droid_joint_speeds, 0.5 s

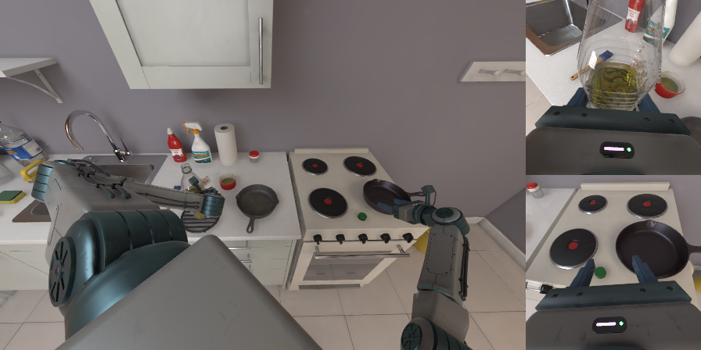R joints 44 -10 53 38 -64 -60, 814 22 134, 44 69 -57, 84 -54 0, 69. L joints -42 73 128 5 -103 129, 288 615 141, 8 84 -53, 100 -9 0, 75. Torso joints 919. Head 44 42. Camera 115 62 726, 53 51 -68, 69 -72 0

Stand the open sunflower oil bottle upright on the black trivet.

[0.00, 0.00, 0.00, 0.00, 0.00, 0.00, 0.37, 0.01, -0.04, -0.02, -0.02, 0.01, -0.02, 0.37, 0.000, 0.00, 0.00]
